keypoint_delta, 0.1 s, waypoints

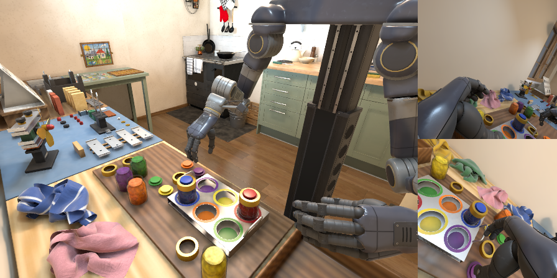R -23 397 636, -1 100 -2, -72 -2 -70, 58, tips 15 10 124, 23 83 126, 6 83 125, -10 40 66, -21 39 60. L 189 287 288, -60 38 71, 80 31 51, 77, tips 15 -1 124, 21 -93 126, 4 -92 125, -13 -93 122, -28 -94 107. Base. Camera 524, 0 47 88, 100 0 0

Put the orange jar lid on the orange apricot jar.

R438567585521501474477501529t500499500i500501500m500501500r500500500l500500500 L500501500504501502496498498t500500500i500500499m500500500r500501500l500500500 B500500500
